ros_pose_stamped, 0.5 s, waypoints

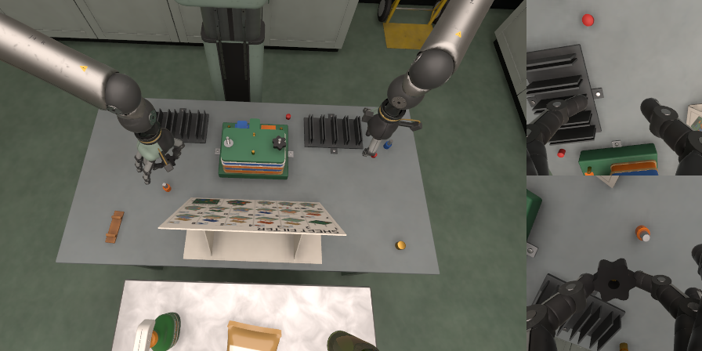R 437 -153 143, 0 0 -100, 61 -79 0, 32, tips 0 -26 144, 23 78 145, 0 24 146, -23 78 145. L 362 435 155, 0 0 -100, 97 -23 0, 51, tips 0 35 145, 23 -103 129, 0 -33 146, -23 -102 130. Base. Camera 777 113 906, -37 1 -93, -2 100 3
right_pose: {position: {x: 0.4369, y: -0.1528, z: 0.1429}, orientation: {x: 0.947, y: 0.322, z: 0.000, w: 0.002}}
right_gripper: {position: 0.0322}
right_thumb: {thumb_x: 0.0000, thumb_y: -0.0261, thumb_z: 0.1443}
right_index: {index_x: 0.0230, index_y: 0.0776, index_z: 0.1450}
right_middle: {middle_x: 0.0000, middle_y: 0.0238, middle_z: 0.1458}
right_ring: {ring_x: -0.0230, ring_y: 0.0781, ring_z: 0.1449}
left_pose: {position: {x: 0.3617, y: 0.4346, z: 0.1546}, orientation: {x: 0.783, y: 0.622, z: 0.001, w: 0.001}}
left_gripper: {position: 0.0506}
left_thumb: {thumb_x: 0.0000, thumb_y: 0.0350, thumb_z: 0.1452}
left_index: {index_x: 0.0230, index_y: -0.1026, index_z: 0.1293}
left_middle: {middle_x: 0.0000, middle_y: -0.0333, middle_z: 0.1461}
left_ring: {ring_x: -0.0230, ring_y: -0.1021, ring_z: 0.1296}
base: {forward: 0.0000, left: 0.0000, turn_left: 0.000}

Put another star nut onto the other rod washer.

right_pose: {position: {x: 0.3914, y: -0.0339, z: 0.1872}, orientation: {x: 0.790, y: 0.613, z: 0.000, w: 0.000}}
right_gripper: {position: 0.0177}
right_thumb: {thumb_x: 0.0000, thumb_y: -0.0118, thumb_z: 0.1402}
right_index: {index_x: 0.0230, index_y: 0.0777, index_z: 0.1449}
right_middle: {middle_x: 0.0000, middle_y: 0.0026, middle_z: 0.1386}
right_ring: {ring_x: -0.0230, ring_y: 0.0782, ring_z: 0.1448}
left_pose: {position: {x: 0.3616, y: 0.4352, z: 0.1543}, orientation: {x: 0.783, y: 0.622, z: 0.002, w: 0.000}}
left_gripper: {position: 0.0512}
left_thumb: {thumb_x: 0.0000, thumb_y: 0.0349, thumb_z: 0.1453}
left_index: {index_x: 0.0230, index_y: -0.1019, index_z: 0.1291}
left_middle: {middle_x: 0.0000, middle_y: -0.0336, middle_z: 0.1461}
left_ring: {ring_x: -0.0230, ring_y: -0.1024, ring_z: 0.1293}
base: {forward: 0.0000, left: 0.0001, turn_left: 0.000}
